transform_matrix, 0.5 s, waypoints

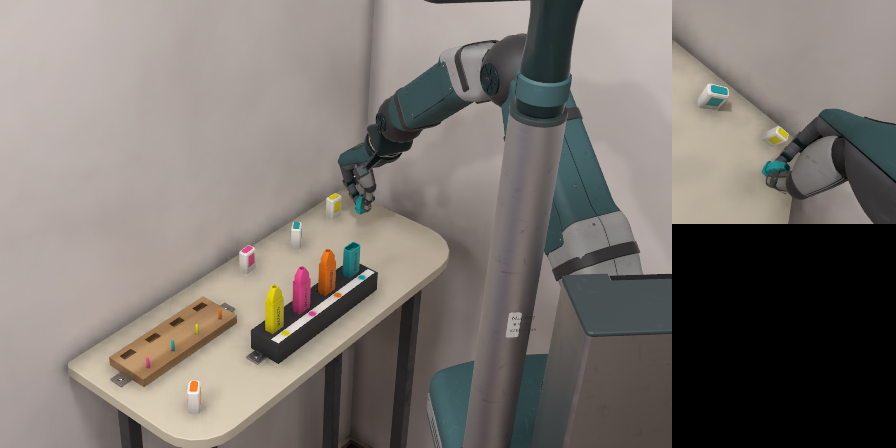R 661 222 64, 2 -16 -99, 85 53 -6, 0, tips 15 37 124, 16 59 126, 6 44 66. Base. Camera -905 455 1083, 82 -10 -56, -10 -99 3
matrix: -0.529 0.848 0.024 0.661 0.836 0.526 -0.158 0.222 -0.147 -0.064 -0.987 0.064; gripper: 0.000; thumb: 0.015 0.037 0.124; index: 0.016 0.059 0.126; middle: 0.006 0.044 0.066
base: 0.000 0.000 0.000

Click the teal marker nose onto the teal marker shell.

matrix: -0.636 0.767 0.084 0.538 0.755 0.641 -0.139 0.250 -0.161 -0.025 -0.987 0.121; thumb: 0.017 0.049 0.121; index: 0.018 0.047 0.122; middle: 0.006 0.045 0.062
base: 0.000 0.000 0.001
